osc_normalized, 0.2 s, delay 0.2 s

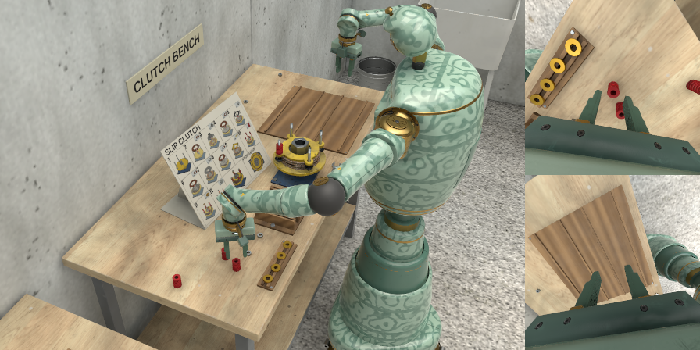R 369 -390 216, 0 0 -100, -98 20 0, 43. L 395 529 64, 0 -1 -100, 87 50 -1, 39. Base. Camera -143 1514 1273, 32 -71 -63, -91 -41 -1

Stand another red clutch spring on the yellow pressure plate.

[0.000, 0.000, 0.000, 0.000, 0.000, 0.000, 0.22, 0.002, -0.005, -0.004, 0.000, 0.000, 0.000, 0.29, 0.000, 0.000, 0.000]
